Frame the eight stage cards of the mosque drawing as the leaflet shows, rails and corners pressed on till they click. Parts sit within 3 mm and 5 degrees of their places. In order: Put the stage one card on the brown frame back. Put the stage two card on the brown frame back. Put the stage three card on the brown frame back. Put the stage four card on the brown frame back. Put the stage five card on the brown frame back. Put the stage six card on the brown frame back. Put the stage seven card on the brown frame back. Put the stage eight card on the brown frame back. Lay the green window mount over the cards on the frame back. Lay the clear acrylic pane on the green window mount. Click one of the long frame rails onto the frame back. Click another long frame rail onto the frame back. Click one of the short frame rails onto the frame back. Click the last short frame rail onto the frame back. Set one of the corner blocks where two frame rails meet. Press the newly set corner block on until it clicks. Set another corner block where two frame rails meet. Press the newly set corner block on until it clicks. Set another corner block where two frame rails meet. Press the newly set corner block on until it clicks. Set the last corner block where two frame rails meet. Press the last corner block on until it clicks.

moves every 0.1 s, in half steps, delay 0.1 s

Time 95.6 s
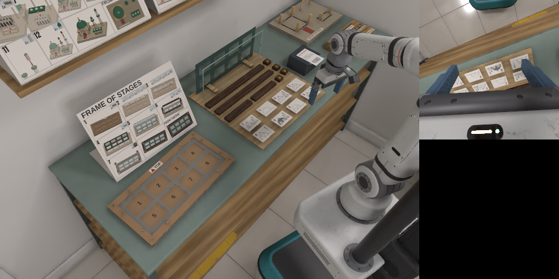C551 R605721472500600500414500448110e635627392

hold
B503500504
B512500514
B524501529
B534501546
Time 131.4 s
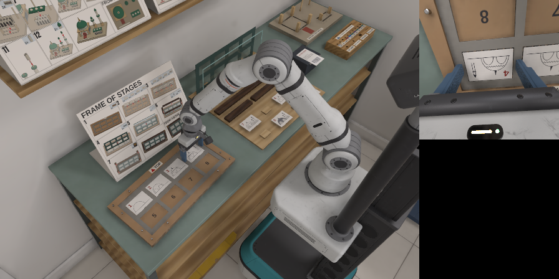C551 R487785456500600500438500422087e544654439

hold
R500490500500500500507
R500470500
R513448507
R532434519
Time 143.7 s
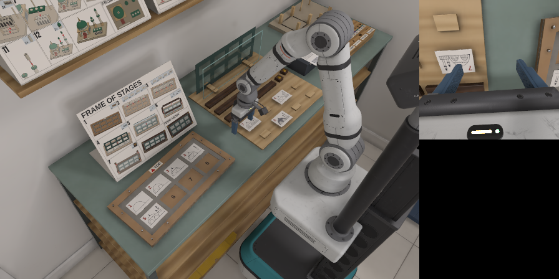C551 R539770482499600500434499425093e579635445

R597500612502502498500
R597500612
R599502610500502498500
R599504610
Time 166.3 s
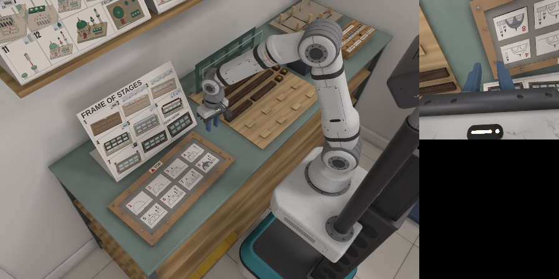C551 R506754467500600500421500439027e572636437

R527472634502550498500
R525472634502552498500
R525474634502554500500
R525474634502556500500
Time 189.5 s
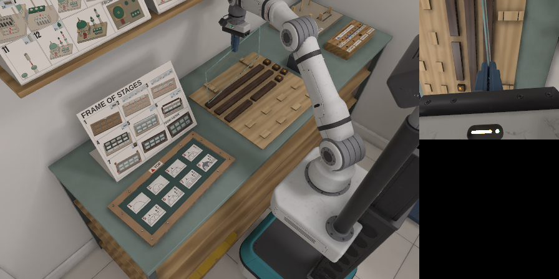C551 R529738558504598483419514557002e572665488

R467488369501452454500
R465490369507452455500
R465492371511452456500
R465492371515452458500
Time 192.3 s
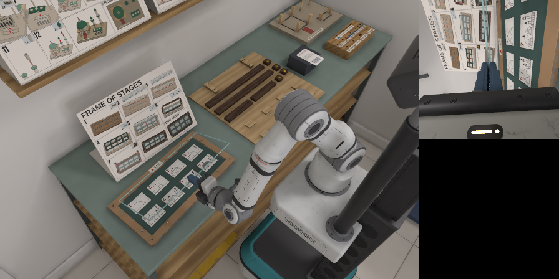C551 R487759410436534569527594479002e553652386

R494552505507500509500
R494542505505500508500
R498524504505500506500
R500508502
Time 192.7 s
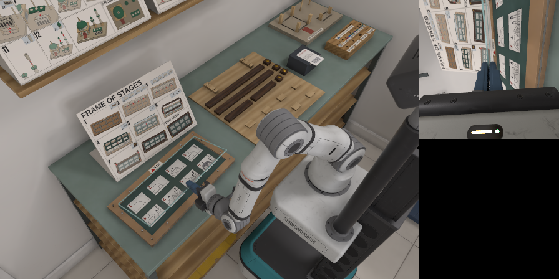C551 R485769411434527570521596483002e544663381

hold
hold
hold
R500506502
R498514502
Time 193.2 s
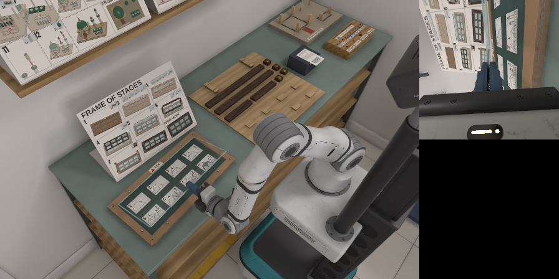C551 R485770411434526570520597484002e543664380

R496518502502502498500
R496516502
R496512504
R496508504
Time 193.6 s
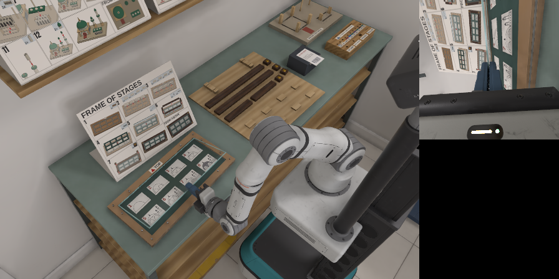C551 R485773411435526571522596484002e541667379

R496502504
hold
hold
R500500500500500500500
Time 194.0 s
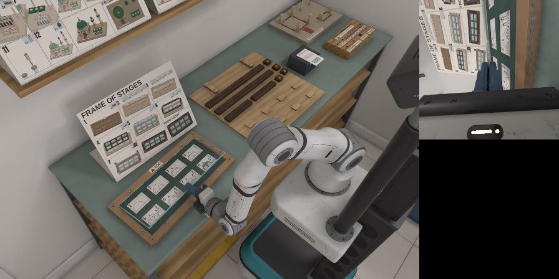C551 R484774412434526571521596485002e540668379

hold
R500500500500500500521
hold
hold
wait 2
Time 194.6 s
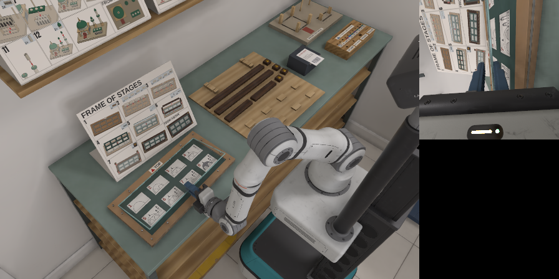C551 R484774412434526571521596485018e540668379

hold
R498500502495500492513
R496504504486500483500
R495506507477500472500
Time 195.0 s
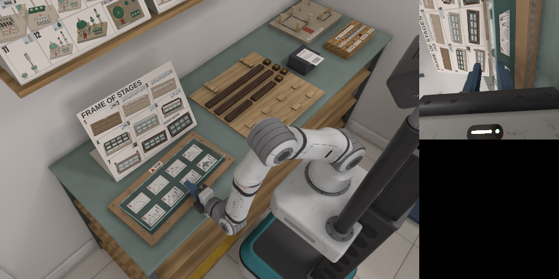C551 R484775412435528570523596484032e540667380

R494510505470500463500
R496510504467500457500
R498512502465500456500
R502512500465500456500
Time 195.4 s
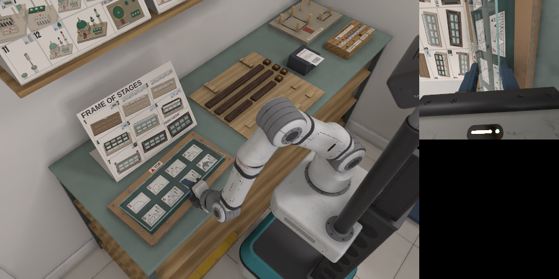C551 R483777413447558562547581465036e547655392

R506512497463500456500
R509508495465500458500
R511504491468500461500
R511494489475500471500
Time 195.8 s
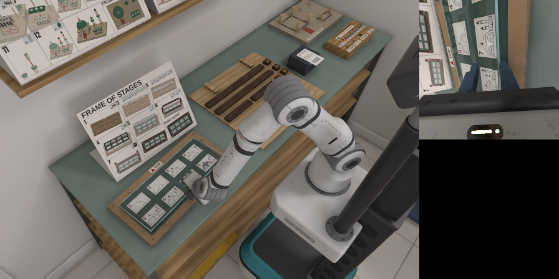C551 R484779412466582547566556450036e549650399

R511480489484500484500
R509474493493498493500
hold
R502496500
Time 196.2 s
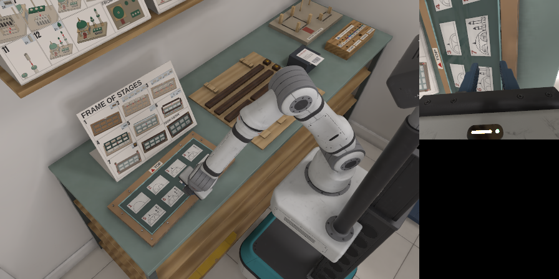C551 R486776410478591536572540444036e552647403

hold
hold
R508496517504504496508
R517494540507506491500
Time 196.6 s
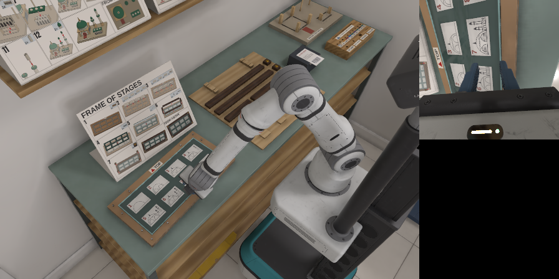C551 R487775410478591536573540444036e553647403

R530490571508510485500
R539490596509512477500
R545492618509516471500
R548496627504516465500
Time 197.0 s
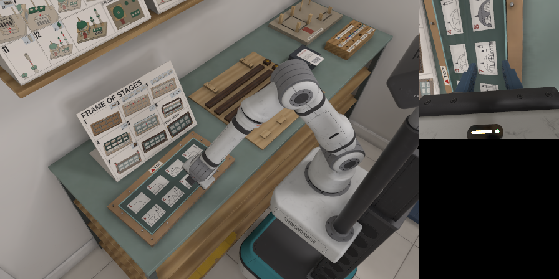C551 R492774423489590541573536442044e553646408

R551498631500516466500
R551500631494514466500
R549500631490512469500
R549500629487512471500
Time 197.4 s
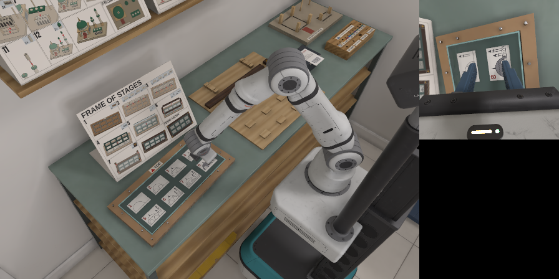C551 R501773448514590542573519434044e550647421

R546500628483510478500
R546500628480510482500
R546500628478508486500
R544500626477506493500
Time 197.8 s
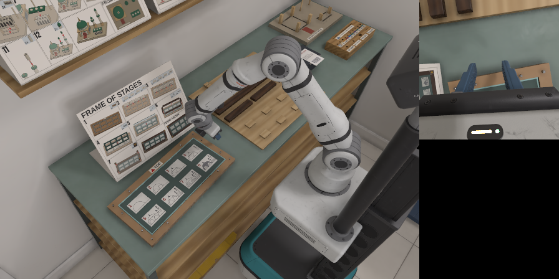C551 R510773474532590529570498428044e549650439

R544502624478504498500
R542502624478504504500
R542502626479502508500
R542500626481500512500
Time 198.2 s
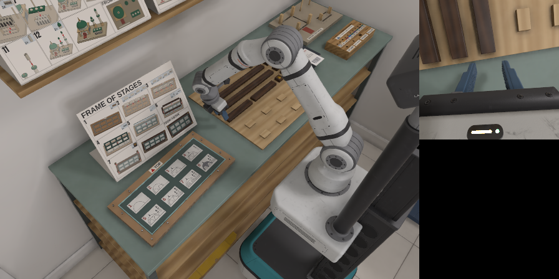C551 R518774500535593513567485427044e553654456

R542500626484500518500
R540500626486498522500
R541500628491498525500
R540502626495496527500
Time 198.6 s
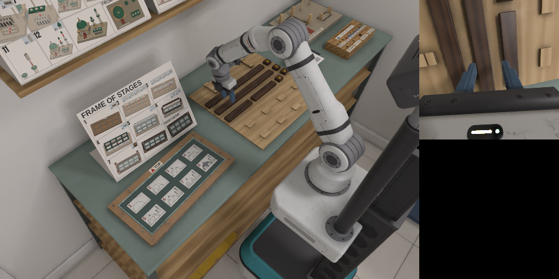C551 R526774525524597500568483429044e561658472

R537500617499496528500
R532500603503496526500
R525498578504496520500
R516498553506498513500
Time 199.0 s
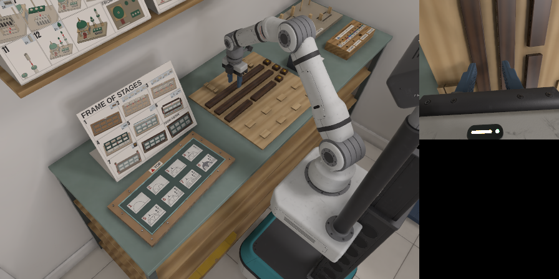C551 R533774549506600498572494431044e570663485

R507498525
R503500508
hold
hold
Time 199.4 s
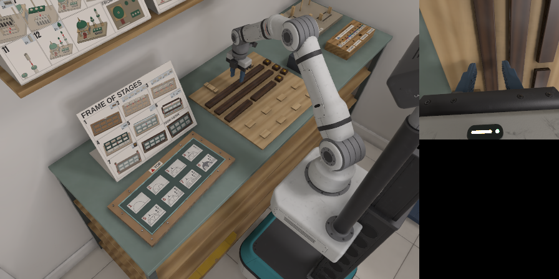C551 R535774556500600500573500432044e572664488

R500516498
R500532498
R500542498
R500538500500498500500
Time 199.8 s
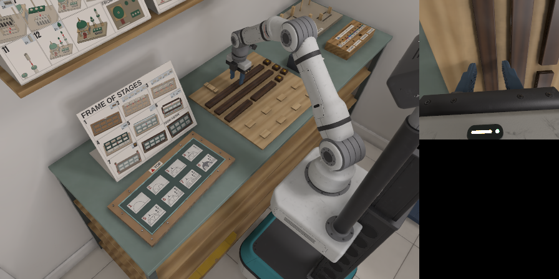C551 R535778556500600500573500432044e572666489

R500530500
R500524500500500500475
hold
hold
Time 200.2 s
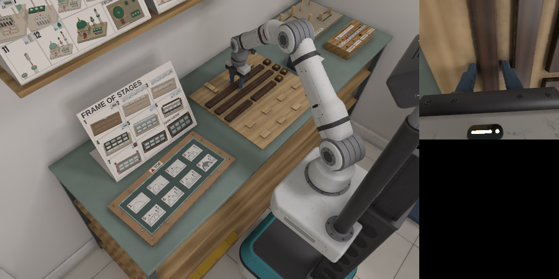C551 R535784556500600500573500432044e571669491

hold
hold
hold
R502496500
R502478500
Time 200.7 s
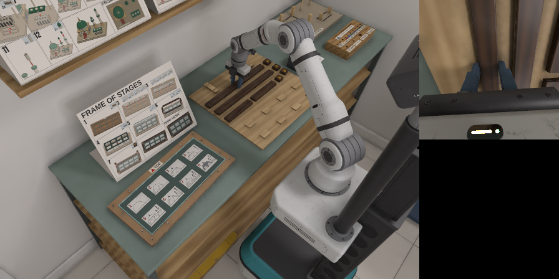C551 R535784556500600500573500432032e571669491

R499456494
R487434473
R474426445
R450438415500498500500
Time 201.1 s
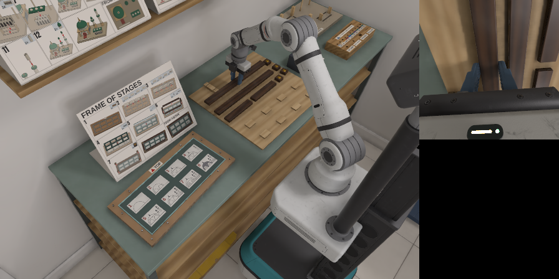C551 R534775553500600500573500432032e572665488

R434460395
R423482384
R419490384498498500500
R419496384498496500500
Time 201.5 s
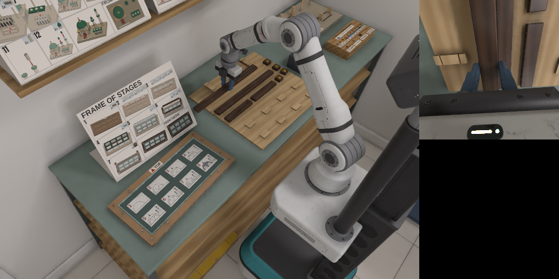C551 R521768532500600501574500433032e568655474

R417496385
R419498384
R417498385500498502500
R417500385
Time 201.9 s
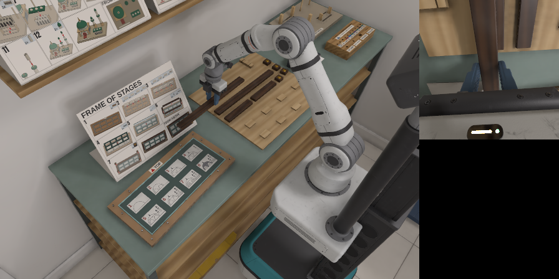C551 R505767508500600500575500434032e561651462

R417500385498496500500
R417498387
R417500387
R415500387500498502500
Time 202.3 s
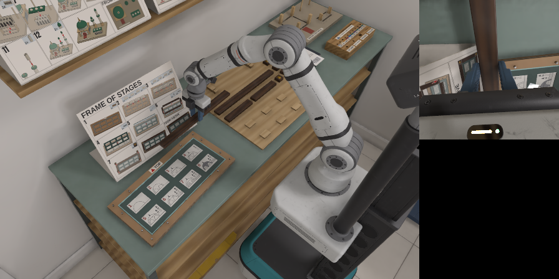C551 R488767485500600500576500435032e554651451

R415500385500496502500
R415498387
R417502387498498500500
R417506387498498500500
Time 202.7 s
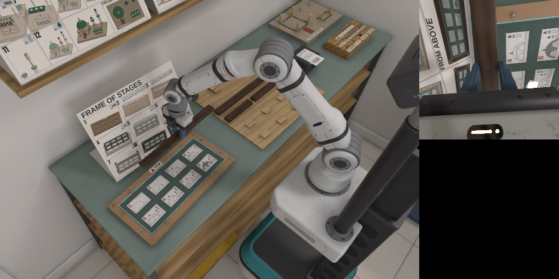C551 R472768462500600501577500437032e545654441

R417514391
R425528402
R437544419
R462550452500498502500
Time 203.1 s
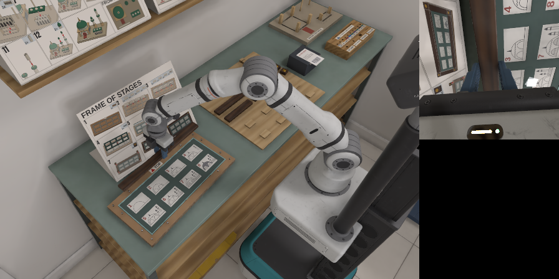C551 R456772441501600500578500437032e535662430

R484546480
R498526498
R500510500
hold
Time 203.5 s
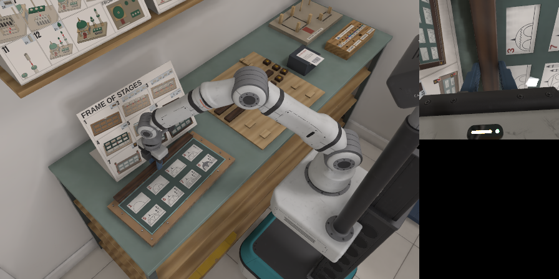C551 R453779436500600500578501438032e530668427

hold
hold
R500504502
R500510502
R500512502
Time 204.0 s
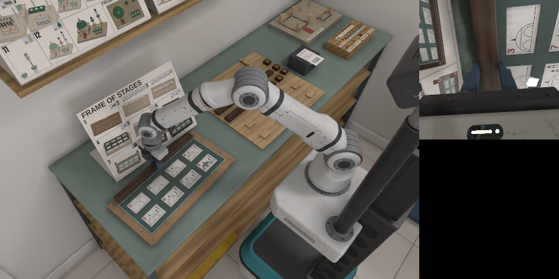C551 R453780436500600500578501438032e529669428

R500512500
R500514500
R500518500
R500524500500500500500
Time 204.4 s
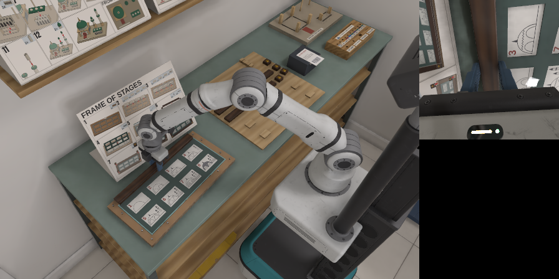C551 R453782436500600500578500438032e528670428

R500530500
R500532500
R500528500
R500516500
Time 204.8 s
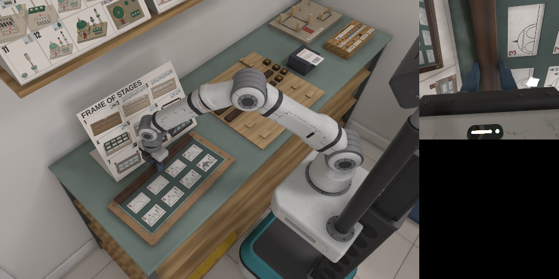C551 R453783436499600500578501438032e528671428

R500502500
R500498500
R500494500
hold
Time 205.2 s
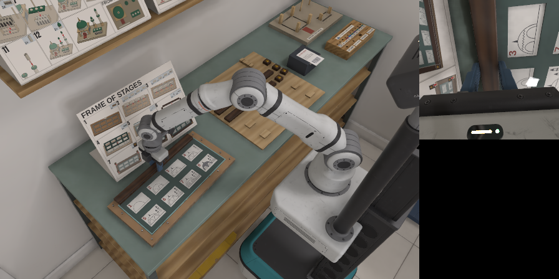C551 R453783436500600500578500438032e528670428

hold
R500498500500500500500
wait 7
R500500500500500500510
hold
hold
hold
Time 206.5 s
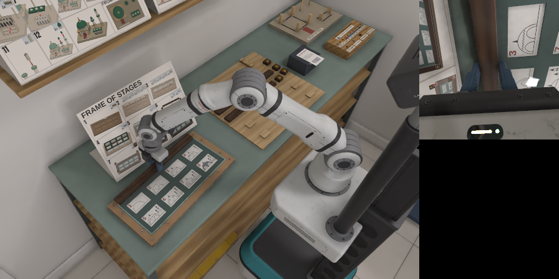C551 R453783436500600500578500438036e528670428

R502494500
R502472500
R507448507
R525434527
